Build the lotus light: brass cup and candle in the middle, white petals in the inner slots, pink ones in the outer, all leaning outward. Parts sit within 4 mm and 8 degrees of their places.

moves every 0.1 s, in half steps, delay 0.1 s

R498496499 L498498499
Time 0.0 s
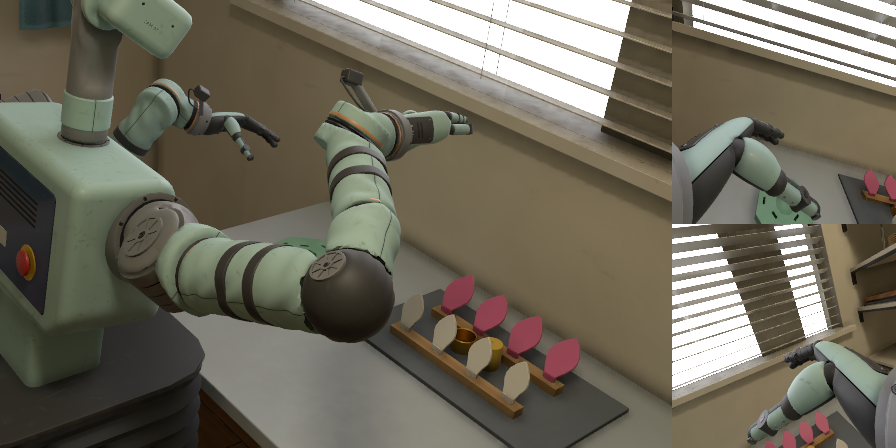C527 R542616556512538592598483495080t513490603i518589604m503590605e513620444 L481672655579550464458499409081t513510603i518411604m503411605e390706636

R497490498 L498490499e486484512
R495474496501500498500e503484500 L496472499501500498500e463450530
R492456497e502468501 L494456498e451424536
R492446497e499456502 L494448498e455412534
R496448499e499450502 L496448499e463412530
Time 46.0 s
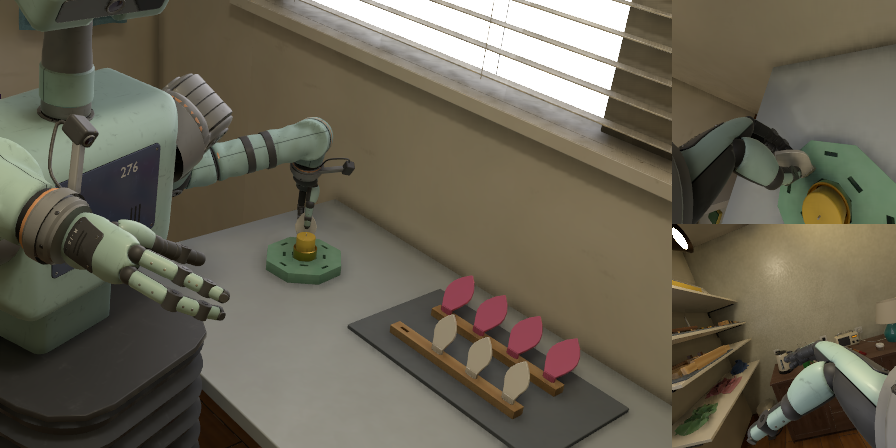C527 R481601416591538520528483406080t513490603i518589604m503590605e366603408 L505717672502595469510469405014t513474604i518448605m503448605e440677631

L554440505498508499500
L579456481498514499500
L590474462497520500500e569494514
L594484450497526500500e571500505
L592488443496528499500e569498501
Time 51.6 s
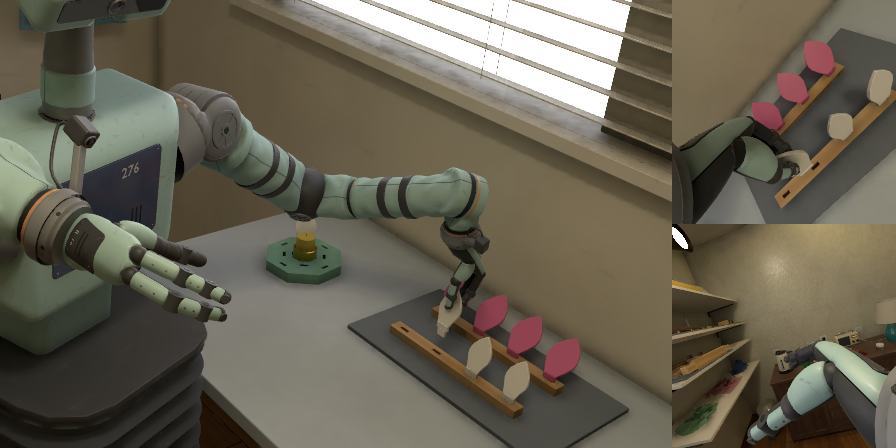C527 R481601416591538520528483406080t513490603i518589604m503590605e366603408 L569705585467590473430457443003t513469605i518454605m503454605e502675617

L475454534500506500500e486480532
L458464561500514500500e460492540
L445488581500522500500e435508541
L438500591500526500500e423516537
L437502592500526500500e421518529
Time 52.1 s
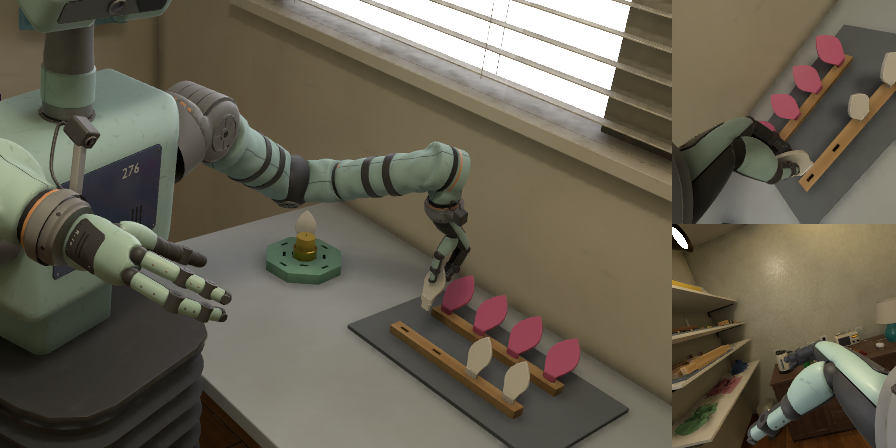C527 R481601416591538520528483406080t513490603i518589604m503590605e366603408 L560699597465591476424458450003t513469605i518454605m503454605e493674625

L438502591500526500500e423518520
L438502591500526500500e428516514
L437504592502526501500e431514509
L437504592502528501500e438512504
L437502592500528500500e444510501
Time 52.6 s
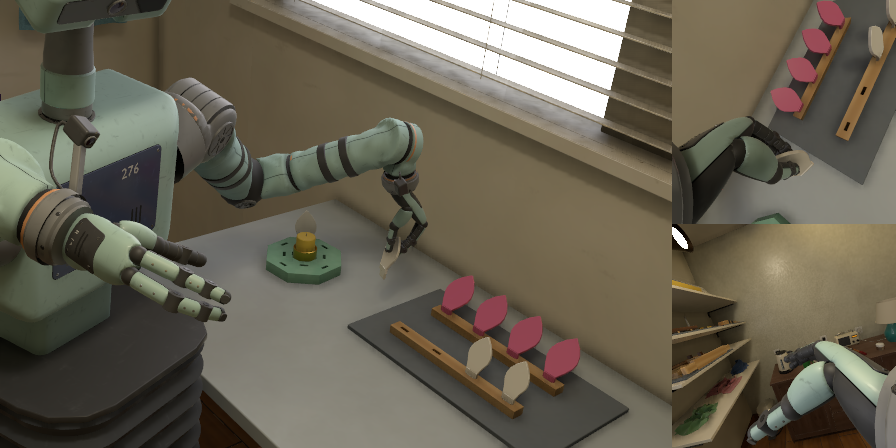C527 R481601416591538520528483406080t513490603i518589604m503590605e366603408 L543700622461591485414458470003t513469605i518454605m503454605e473678630

L437502592500526500500e450506500
L438504591500526500500e457504501
L439506589500526500500e464502501
L443514584502522501500e472504497
L450522575502518501500e482508491
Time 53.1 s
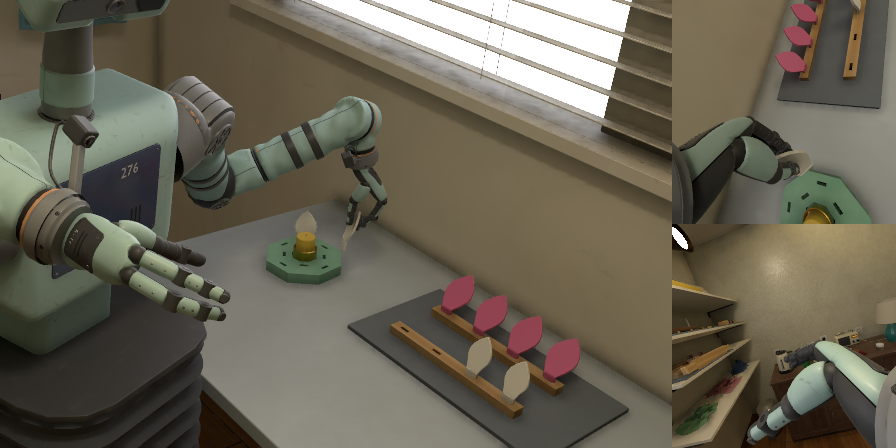C527 R481601416591538520528483406080t513490603i518589604m503590605e366603408 L526702648459591494409459493003t513469605i518454605m503454605e459680630

L470536545502510501500e494520481
L490546513e505528474
L501530498
L501508498
hold
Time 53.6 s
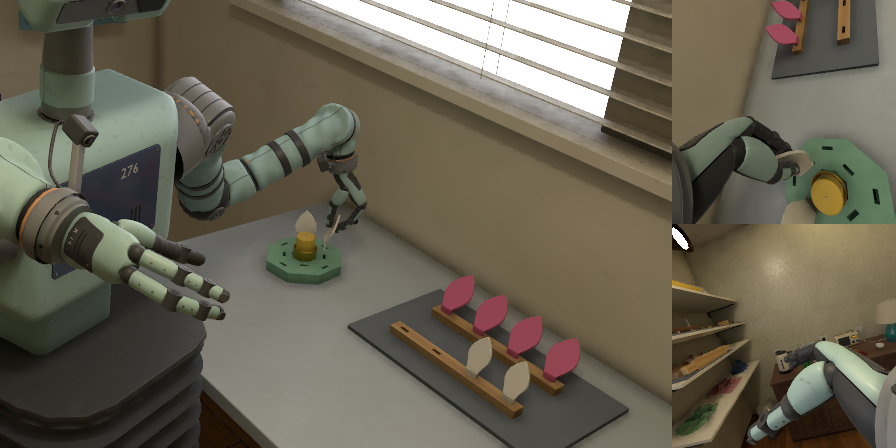C527 R481601416591538520528483406080t513490603i518589604m503590605e366604408 L519711658459591498409459500003t513469605i518454605m503454605e458685626

L498498499
hold
hold
L500504500
L503510500
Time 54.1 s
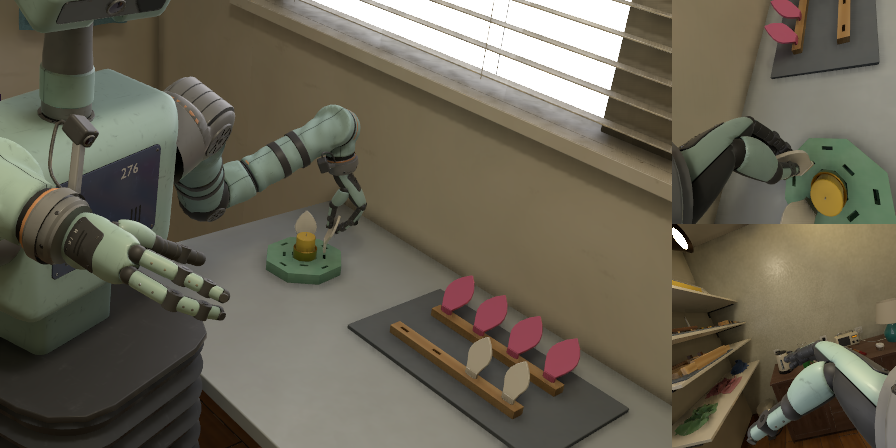C527 R481601416591538520528483406080t513490603i518589604m503590605e366603408 L519711658458591498409458500003t513469605i518454605m503454605e458685626

L503510500
L500506500
L497504500
L497504500
L500506500
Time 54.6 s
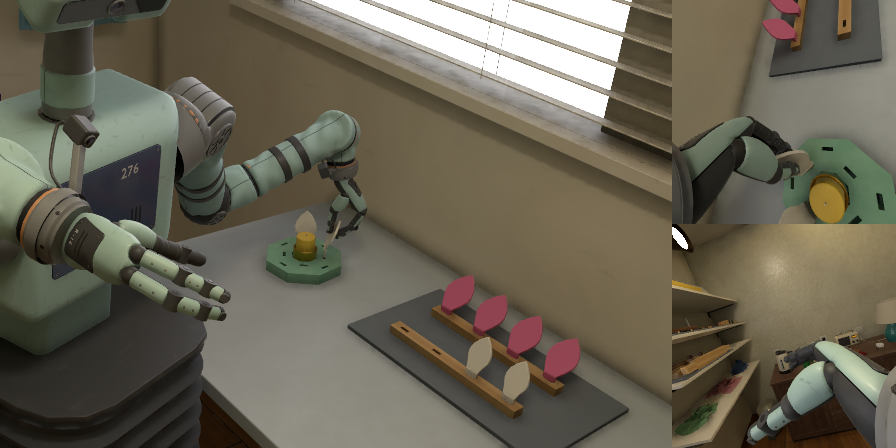C527 R481601416591538520528483406080t513490603i518589604m503590605e366603408 L519714658458591498409458500003t513469605i518454605m503454605e458686625

L500508500
L498508499
L498508499
L500506500
L500504500
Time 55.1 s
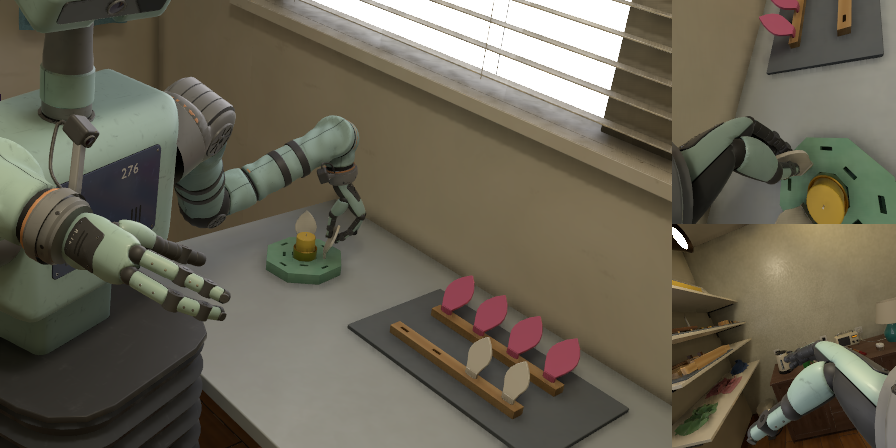C527 R481601416591538520528483406080t513490603i518589604m503590605e366603408 L519716658458591498409458500003t513469605i518454605m503454605e458687624

hold
hold
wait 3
Lt500499500i500501500
Lt500501500i500499500m500499500
Lt500502500i500498500m500498500
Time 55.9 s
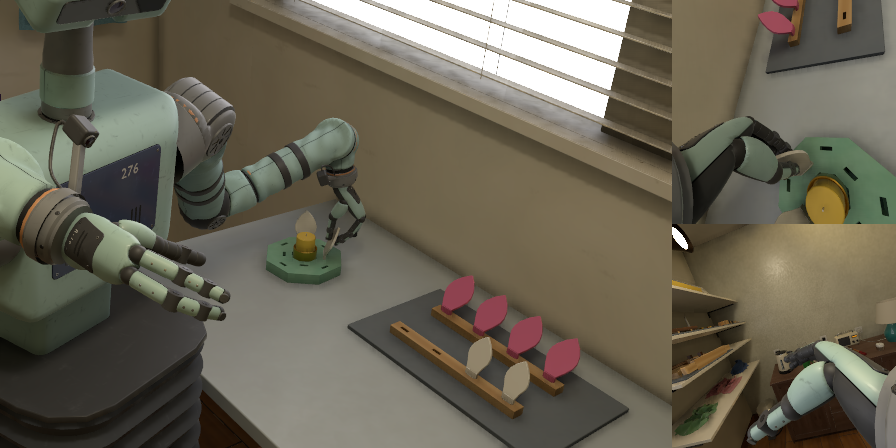C527 R481601416591538520528483406080t513490603i518589604m503590605e366603408 L519717658458591498409458500003t513469605i518454605m503454605e459687623

Lt500502500i500498500m500497500
Lt500503500i500497500m500497500
Lt500504500i500495500m500495500
hold
hold
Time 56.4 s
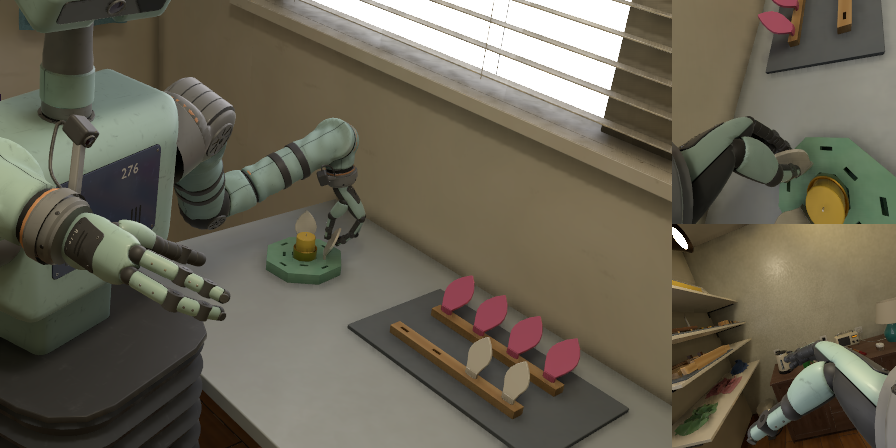C527 R481601416591538520528483406080t513490603i518589604m503590605e366603408 L519717658458591498409458500010t512472605i518450605m503450605e459687623

hold
hold
hold
L512466487
L529438471e516480522
L544440453499494502500e526480519
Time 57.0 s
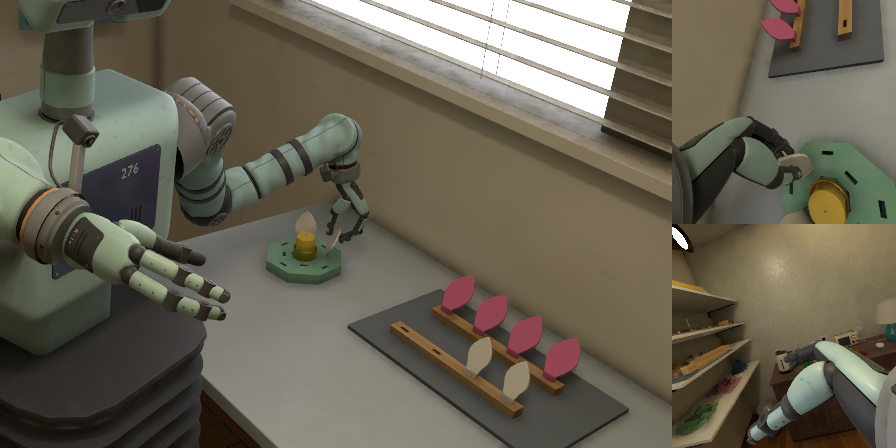C527 R481601416591538520528483406080t513490603i518589604m503590605e366603408 L522713656458591499409458500015t512474605i518447605m503447605e459686624

L556456437499488502500e533486512
L563472425500482500500e538492503
L564482420500480500500e541498495
L563486418498478499500e548498493
L563490418498478499500e550496492
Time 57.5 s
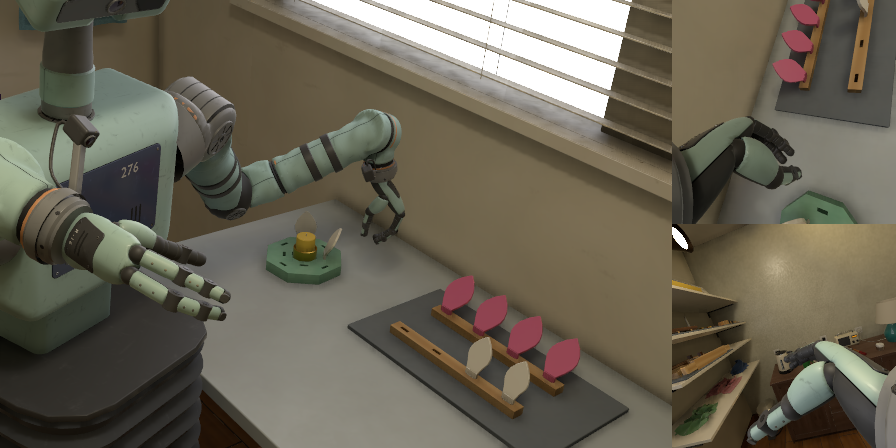C527 R481601416591538520528483406080t513490603i518589604m503590605e366603408 L538704637458590493410457487015t512474605i518447605m503447605e468683627

L564488420500478500500e556494489
L564488420500478500500e561492485
L562488419498478499500e563492482
L563488418498480499500e567490477
L563486418498480499500e569488471
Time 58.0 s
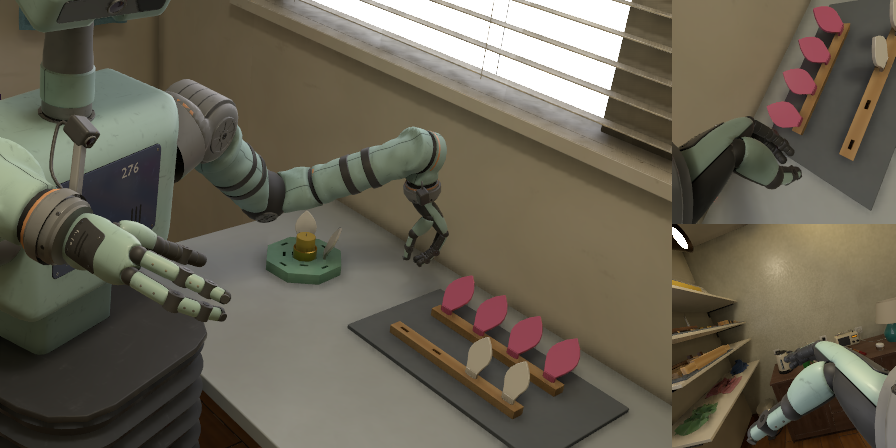C527 R481601416591538520528483406080t513490603i518589604m503590605e366603408 L556702615460590485415457469015t512474605i518447605m503447605e484681623

L562486419498478499500e569488464
L562488419498478499500e569488457
L562488419500478500500e568486451
L562486419500478500500e569484444
L562488419498480499500e564484438
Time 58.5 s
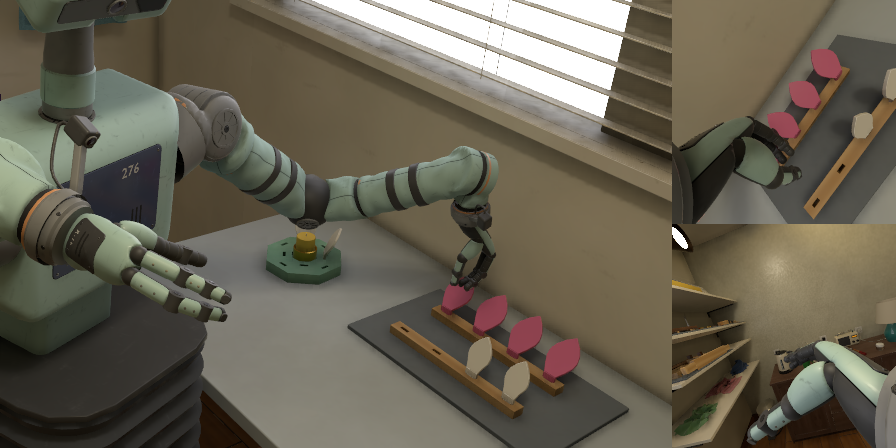C527 R481601416591538520528483405080t513490603i518589604m503590605e366603408 L574699592463590477424456452015t512474605i518447605m503447605e504677613

L557494420500482497500e557484433
L547502423500484497500e547488433
L522524444
L495542469498498499500
L487530490
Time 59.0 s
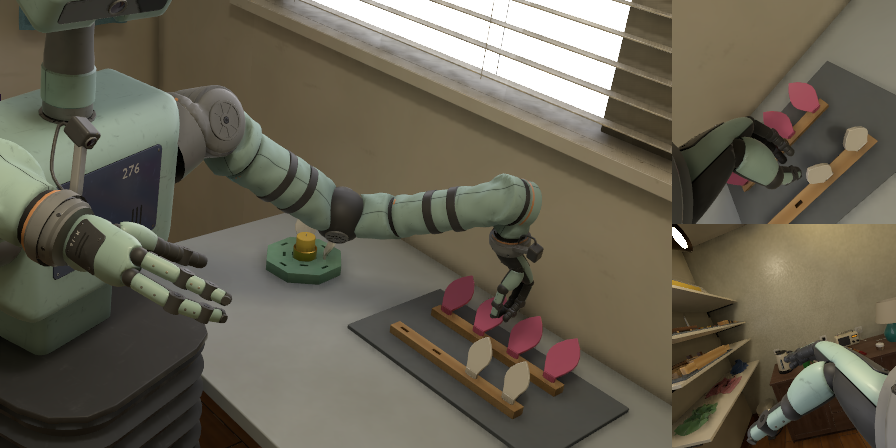C527 R481601415590538520528483405080t513490603i518589604m503590605e366603408 L586703573467590473430457443015t512474605i518447605m503447605e517674597

L491508498
hold
hold
L491518496
L484536491502498501500
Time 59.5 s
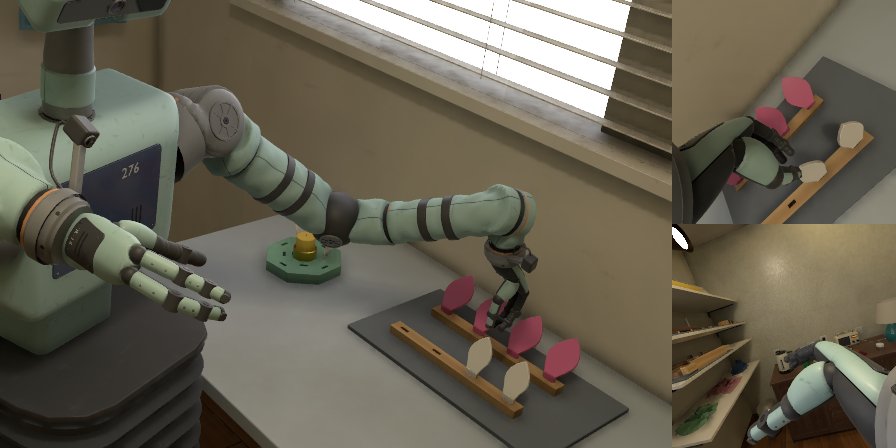C527 R481601416591538520528483406080t513490603i518589604m503590605e366603408 L585706572467590472430457443015t512474605i518447605m503447605e516676597

L484538488
L486534489
L486528492
L489520494
L492510497
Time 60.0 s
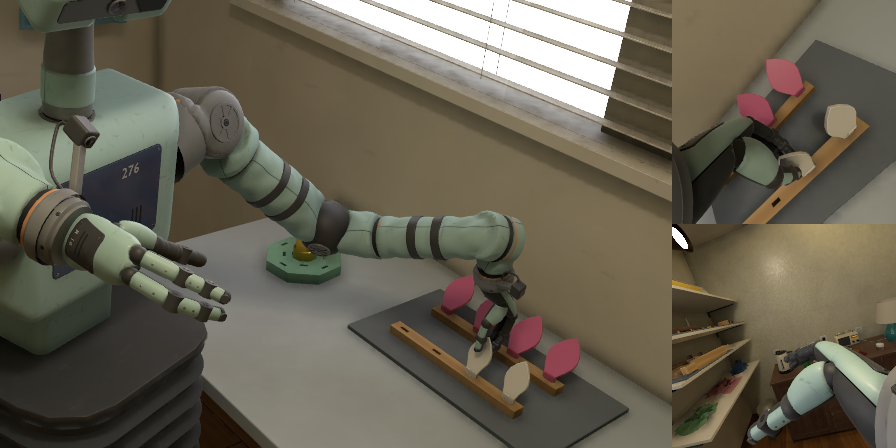C527 R481601416591538520528483406080t513490603i518589604m503590605e366603408 L581716569467590472431457442015t512474605i518447605m503447605e512680596

hold
hold
Lt500495500i499503500m501503500
Lt500493500i499505500m501505500
Li500506500m500505500
Lt500494500i500506500m500505500
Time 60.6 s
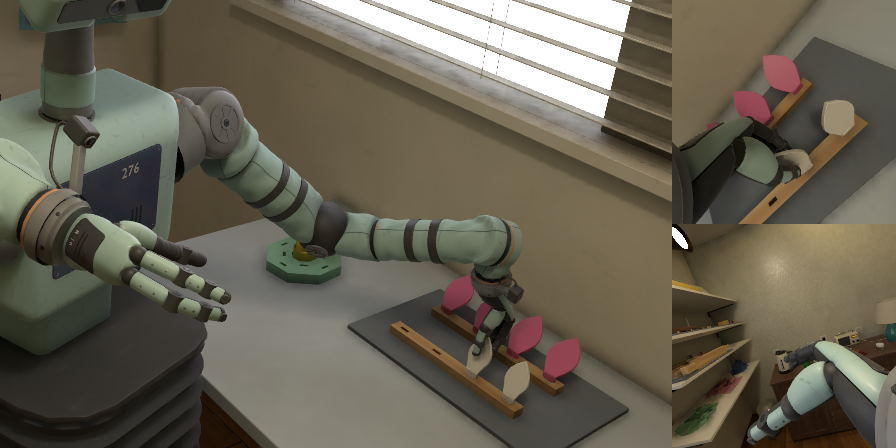C527 R481601416591538520528483406080t513490603i518589604m503590605e366603408 L581717569467590472431457442009t512471605i518449606m504449605e511681596

Lt500494500i500506500m500505500
Lt500499500i500503500m500506500
Lt501496498i500503499m500501499
hold
L500496500m500499499
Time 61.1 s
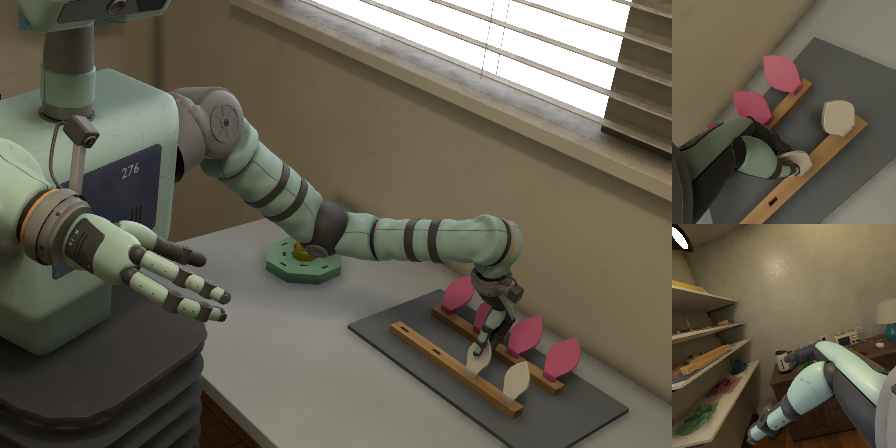C527 R481601416591538520528483406080t513490603i518589604m503590605e366603408 L581717569467590472431457442002t512469606i518454606m503455606e511681596

L500488500
L499478502
L499468502
L500462503
L500458503
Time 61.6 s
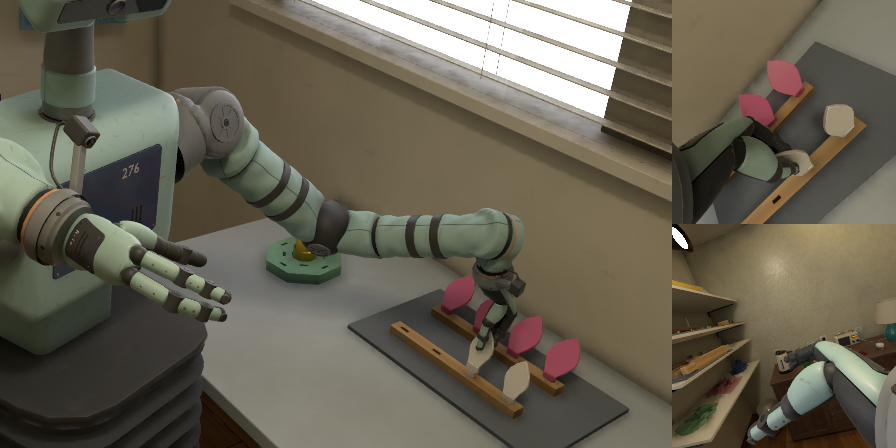C527 R481601416591538520528483406080t513490603i518589604m503590605e366603408 L581713569467590472431457442002t513468605i518454606m503453606e512680596

L500456503
L500470503
L499488502
hold
hold
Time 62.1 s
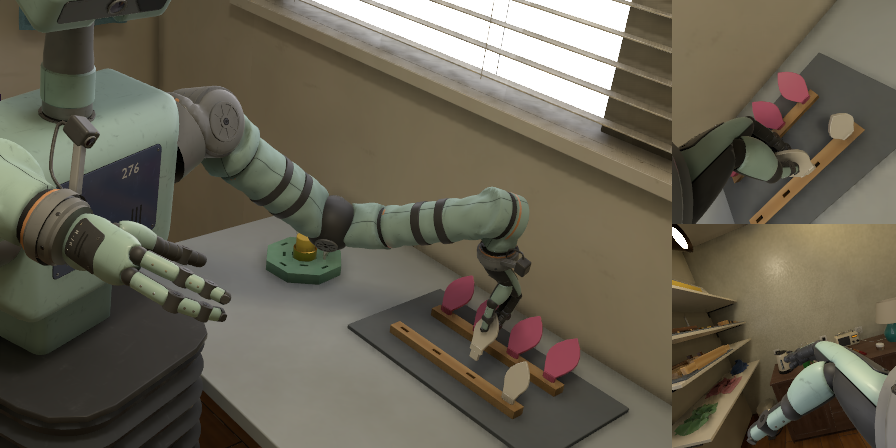C527 R481601416591538520528483406080t513490603i518589604m503590605e366603408 L581705569467590472431457442002t513468605i518454606m503453606e514678596

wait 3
L496496499
hold
hold
L499498502
L498494503500502500500
L485472514501508498500
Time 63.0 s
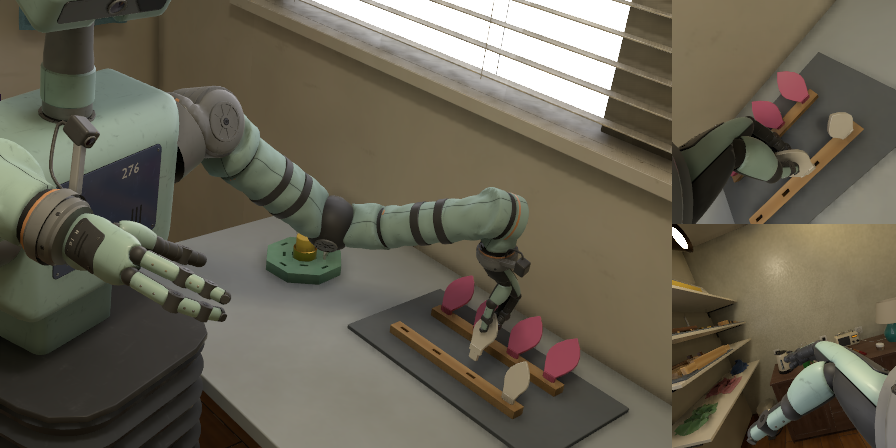C527 R481601416591538520528483406080t513490603i518589604m503590605e366603408 L581705569467590472431457442002t513468605i518454606m503453606e514678596

L470454530500518497500e487488548
L445466554500540497500e463490577
L423488575501562498500e434508583
L414498583501572498500e416522570
L414500583500576497500e411526553
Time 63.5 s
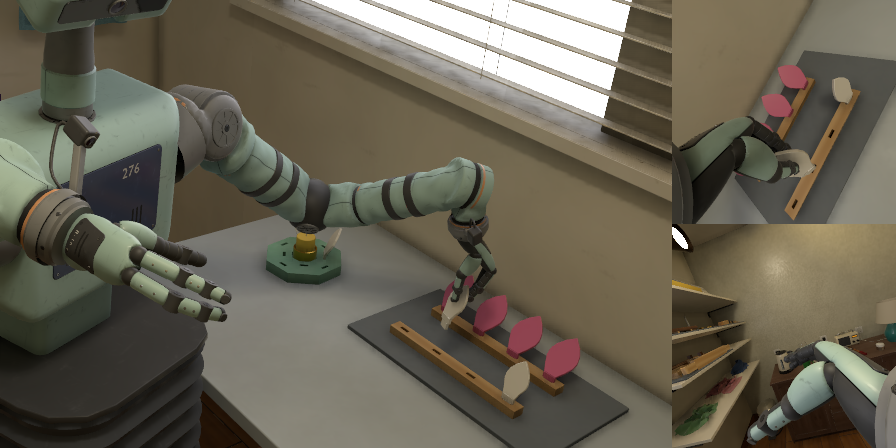C527 R481601416591538520528483406080t513490603i518589604m503590605e366604408 L567699583462591486414459470002t513468605i518454606m503453606e505678611

L415500581501576496500e409524542
L413502580500576497500e408522534
L412504582500576497500e410518528
L414502583500576497500e413512523
L413502585500576497500e416498530
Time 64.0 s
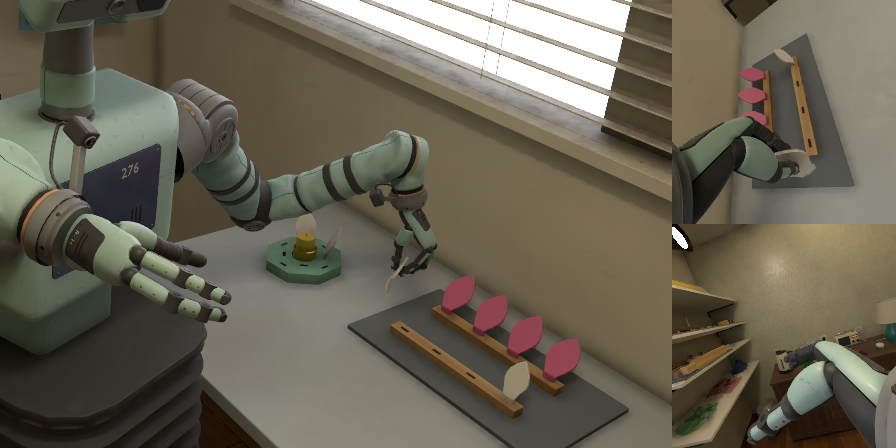C527 R481601416590538520528483406080t513490603i518589604m503590605e366603408 L544700605466593513414464535002t513468605i518454606m503453606e480685621

L411502583498576499500e414482539
L411502583497576500500
L411502586496576499500e418466537
L411502586496576499500e420458538
L414504583496574499500e424450536
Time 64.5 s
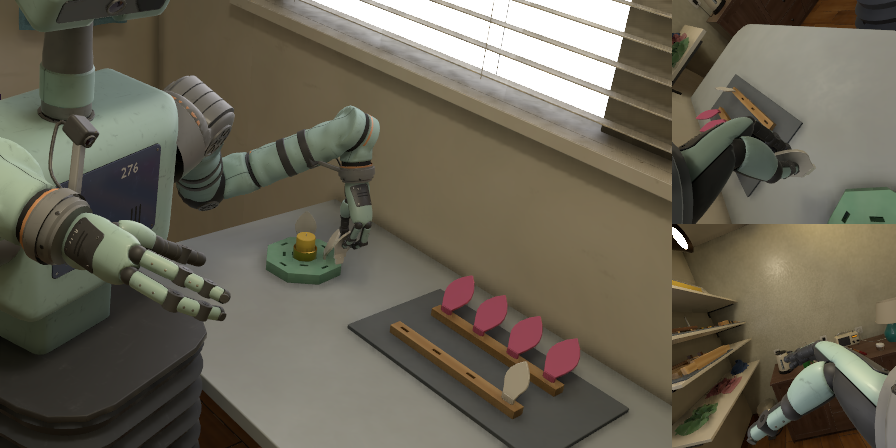C527 R481601416591538520528483406080t513490603i518589604m503590605e366603408 L521701629485595529457467584002t513468605i518454606m503453606e457681630

L421512576497562500500e433454527
L432522565497544500500e446468512
L460536538499524502500e470494497
L486542512502510501500e493516485
L499528502
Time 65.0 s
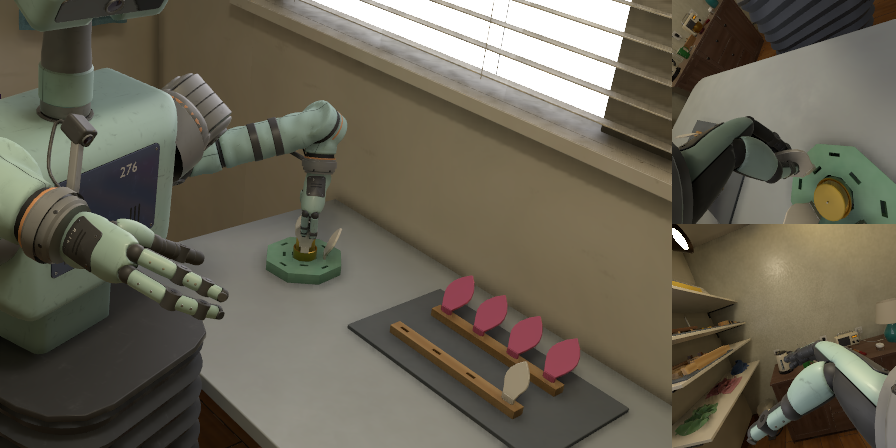C527 R481601416591538520528483406080t513490603i518589604m503590605e366603408 L505708644498595530496470595002t513468605i518454606m503453606e441672634

L501508498
hold
hold
hold
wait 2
L503496500
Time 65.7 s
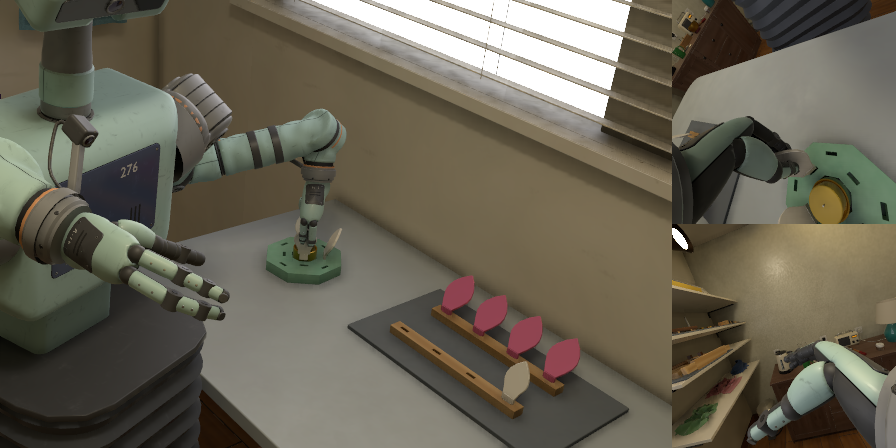C527 R481601416591538520528483406080t513490603i518589604m503590605e366603408 L505711644498595531496469595002t513468605i518454606m503453606e441675633

hold
hold
hold
L500504500498500499500
L500510500
L499510502498498499500
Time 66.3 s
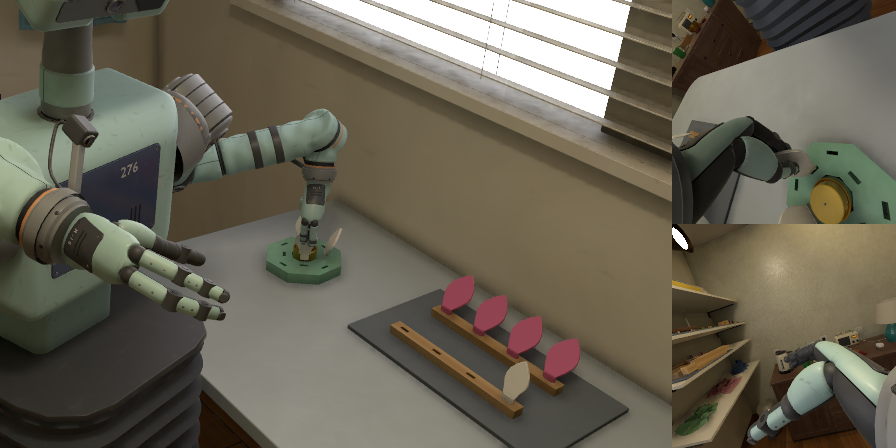C527 R481601416591538520528483406080t513490603i518589604m503590605e366603408 L506711644498595530496470595002t513468605i518454606m503453606e442675632

L499506502
L500504500500500500500
L501504498
L500506500
L500508500
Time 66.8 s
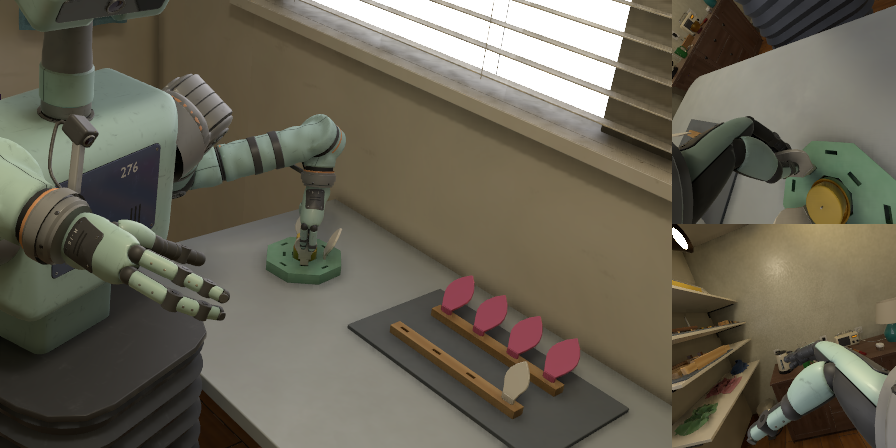C527 R481601416591538520528483406080t513490603i518589604m503590605e366603408 L506714644498596530496470595002t513468605i518454606m503453606e442677631

L500510500
L498508499
L498506499
L500504500
hold
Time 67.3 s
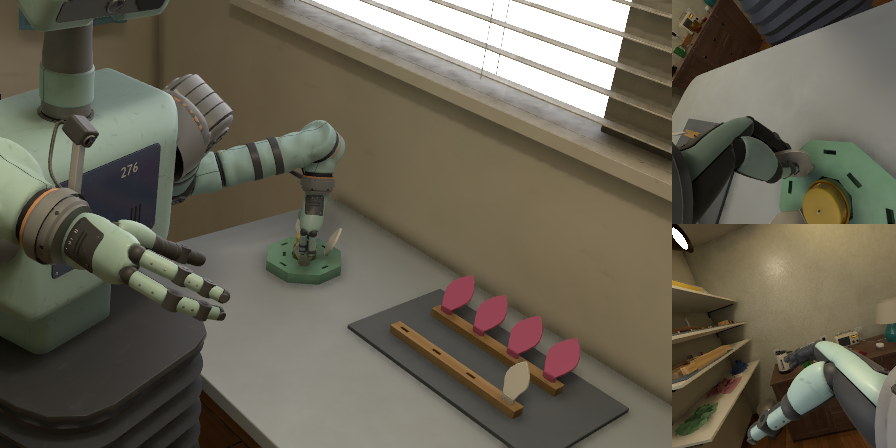C527 R481601416591538520528483406080t513490603i518589604m503590605e366603408 L506717644498596529496470595002t513468605i518454606m503453606e442679629

hold
hold
Lt500498500i500501500
Lt500501500i500501500m500501500
Li500499500m500499500
Lt500502500i500498500m500498500
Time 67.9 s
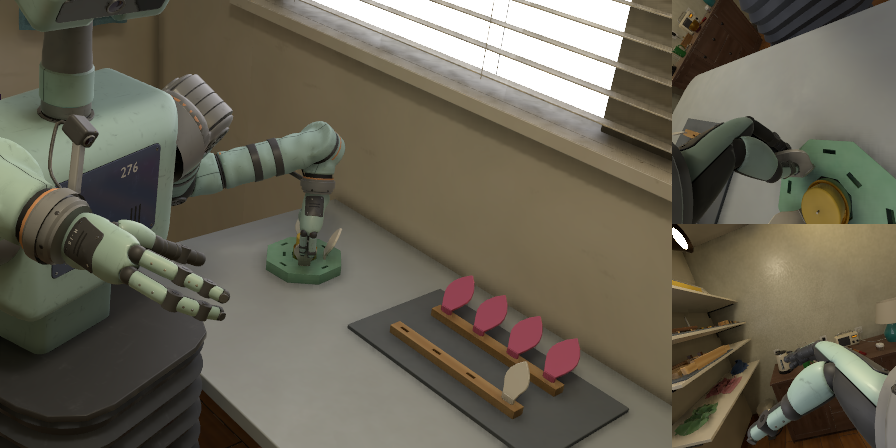C527 R481601416591538520528483406080t513490603i518589604m503590605e366603408 L506717644498596530496470595003t513469605i518453606m503453606e442679629

Lt500502500i500497500m500497500
Lt500503500i500497500m500496500
Lt500504500i500494500m500496500
Li500496499
hold
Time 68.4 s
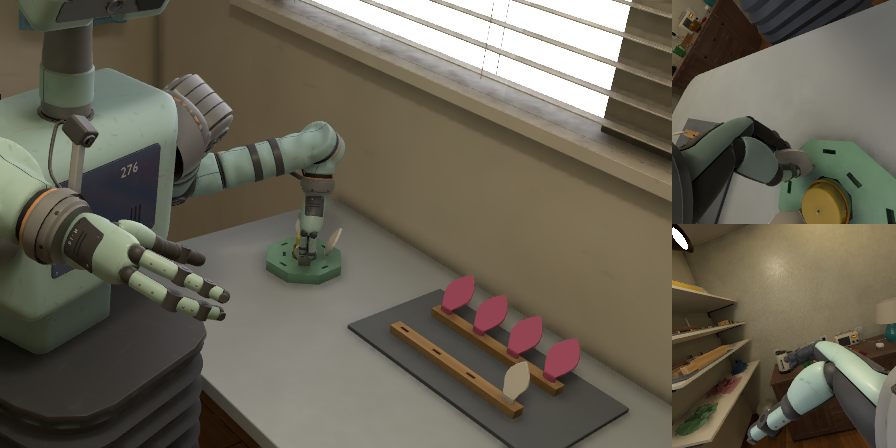C527 R481601416591538520528483406080t513490603i518589604m503590605e366603408 L506717644498596530496470595010t512472605i518450606m503449606e442679629

hold
hold
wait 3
L512464487
L531434468500494500500e513462537
L555440446502478501500e534476528
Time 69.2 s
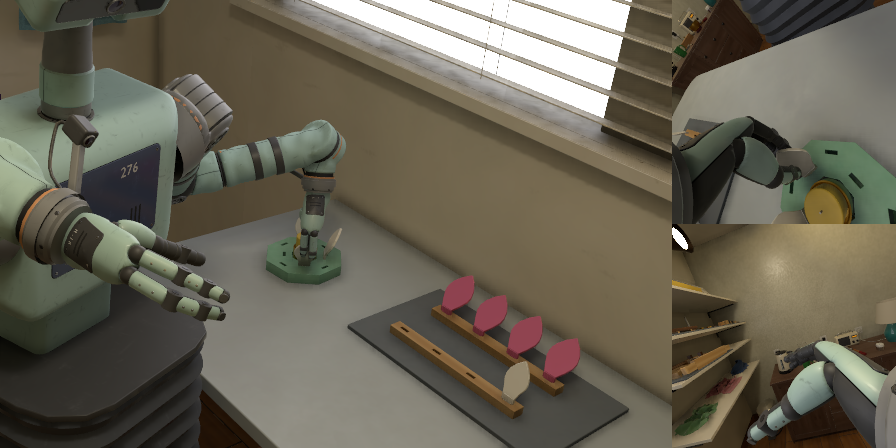C527 R481601416591538520528483406080t513490603i518589604m503590605e366603408 L507714643498595530495470595014t512474605i518447605m503447606e443677631

L578458428502460501500e554494515
L591474418503446500500e568506503
L597484415503436500500e576512494
L597488415502430501500e583512489
L596488417502428501500e587508487
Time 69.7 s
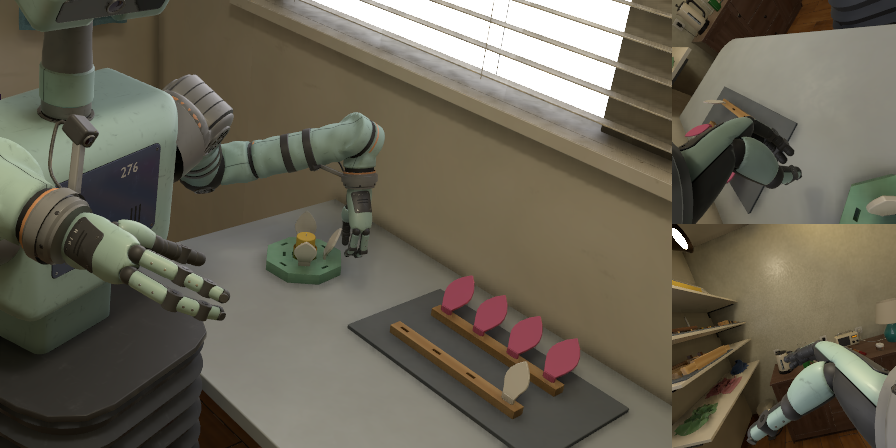C527 R481601416591538520528483406080t513490603i518589604m503590605e366603408 L527704624485594529459467585015t512474605i518447605m503447606e458675635

L596488417504430501500e592502483
L596488417504430501500e598494478
L596488417502428501500e600490472
L596488417500430500500e603486464
L595488418502430501500e604484453
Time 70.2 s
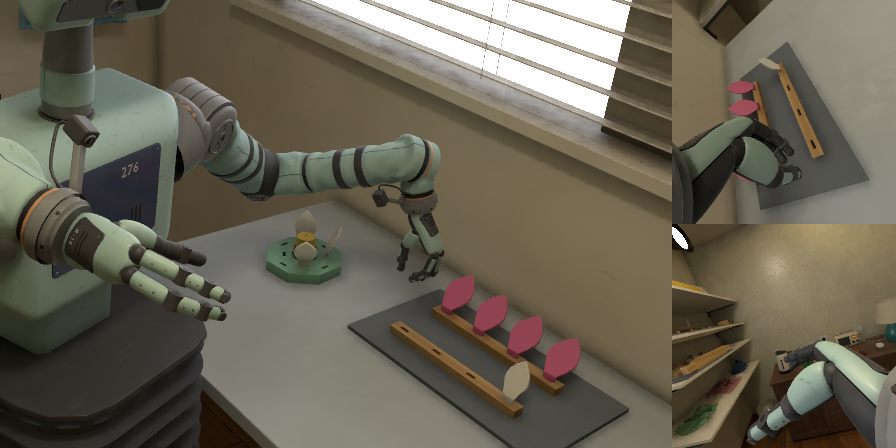C527 R481601416591538520528483406080t513490603i518589604m503590605e366603408 L553702602466593516417463541015t512474605i518447605m503447606e484674630

L594488420500430503500e602482439
L592488419499430502500e598482428
L592486419499430502500e595482416
L592486419499428502500e590480402
L591488418499430502500e581474391
